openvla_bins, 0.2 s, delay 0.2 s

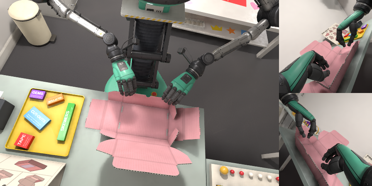R -37 -10 737, 11 77 62, 43 53 -73, 7, tips 15 36 124, 21 58 125, 4 58 125, -13 59 122, -28 60 109. L 115 19 735, -44 68 59, 55 -31 77, 7, tips 15 -36 124, 21 -58 125, 4 -58 125, -12 -58 122, -28 -61 109. Base. Camera 1524, 10 -42 -90

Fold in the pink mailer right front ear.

121 116 131 139 116 119 144 128 119 128 128 137 128 128 137 128 128 135 128 127 138 128 128 126 126 128 128 128 144 128 137 128 128 119 128 128 119 128 128 118 128 129 119 128 128 128 128
